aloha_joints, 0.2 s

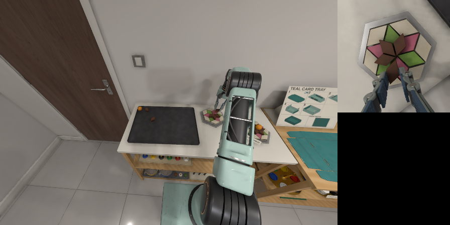R joints 15 62 -7 55 6 64 6, 656 -213 86, -1 -1 -100, 45 89 -1, 25. Torso joints 438. Base. Camera 0 140 714, 68 4 -73, 6 -100 0
[0.268, 1.084, -0.122, 0.955, 0.107, 1.110, 0.099, 0.18, 0.438, 0.000, 0.000, 0.000]

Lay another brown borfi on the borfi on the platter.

[0.269, 1.077, -0.119, 0.970, 0.109, 1.096, 0.097, 0.17, 0.438, 0.000, 0.000, 0.000]
